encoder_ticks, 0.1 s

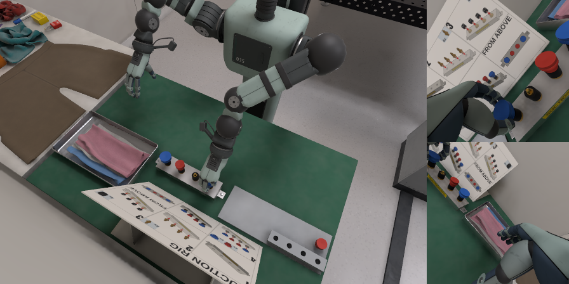R joints 156 56 56 129 72 -7 -21, 429 -248 177, -1 0 -100, 100 1 -1, 81, tips 12 -11 103, 18 88 105, 4 90 105, -11 90 102. L joints 134 9 40 98 43 0 -4, 577 96 77, 1 3 -100, -100 -3 -1, 30, tips 13 -17 104, 20 -59 105, 5 -60 105, -9 -35 48. Torso joints 618. Base. Camera 832 267 802, -45 -27 -85, -51 86 -1
3825,2685,2682,3521,2871,1970,1811,81,12,-11,103,18,88,105,4,90,105,-11,90,102,3569,2153,2508,3158,2542,2047,2001,30,13,-17,104,20,-59,105,5,-60,105,-9,-35,48,618,0,0,2048

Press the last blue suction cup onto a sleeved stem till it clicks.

3821,2683,2681,3517,2869,1970,1809,81,12,-11,103,18,89,104,4,89,105,-11,90,102,3557,2150,2504,3154,2538,2054,2001,15,17,-54,90,18,-42,100,5,-42,98,-9,-36,47,617,0,0,2048
